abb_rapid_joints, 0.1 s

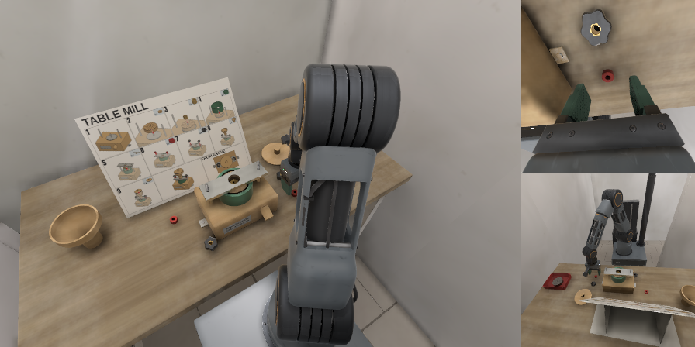R joints 34 18 124 0 38 -35, 362 -207 55, 0 0 -100, 1 -100 0, 63. Torso joints 488. Base. Camera 7 127 662, 56 -33 -76, -51 -86 0
MoveAbsJ [34.4,18.4,124.0,-0.1,37.8,-34.6], vmax, fine, tool0;
g_MoveTo 62.9;
Set_torso [488.1];
Set_base [0.0,0.0,0.0];

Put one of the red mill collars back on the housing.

MoveAbsJ [34.4,19.6,124.3,-0.2,36.1,-34.5], vmax, fine, tool0;
